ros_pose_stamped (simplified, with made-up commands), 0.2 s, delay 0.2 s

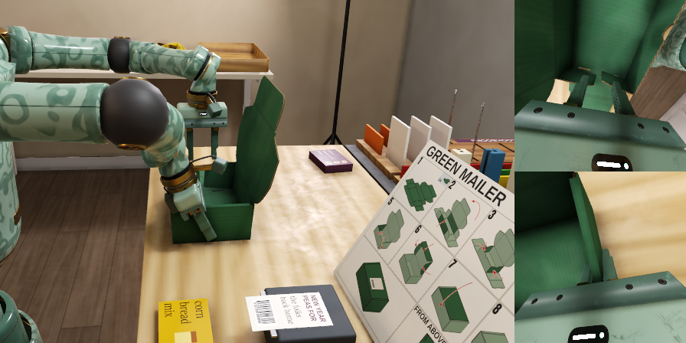R 529 -91 23, 43 -3 -90, -8 -100 0, 10. L 547 126 109, 1 1 -100, -100 5 -1, 43. Base. Camera 377 -989 542, 25 89 -39, 97 -25 4
right_pose: {position: {x: 0.5289, y: -0.0909, z: 0.0225}, orientation: {x: 0.975, y: -0.038, z: 0.219, w: 0.008}}
right_gripper: {position: 0.0098}
left_pose: {position: {x: 0.5475, y: 0.1264, z: 0.1092}, orientation: {x: -0.688, y: 0.726, z: -0.001, w: 0.007}}
left_gripper: {position: 0.0430}
base: {forward: 0.0000, left: 0.0000, turn_left: 0.000}

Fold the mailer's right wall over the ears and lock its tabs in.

right_pose: {position: {x: 0.5309, y: -0.0929, z: 0.0050}, orientation: {x: 0.971, y: -0.037, z: 0.234, w: 0.010}}
right_gripper: {position: 0.0091}
left_pose: {position: {x: 0.5528, y: 0.1644, z: 0.1184}, orientation: {x: -0.835, y: 0.550, z: 0.001, w: -0.002}}
left_gripper: {position: 0.0590}
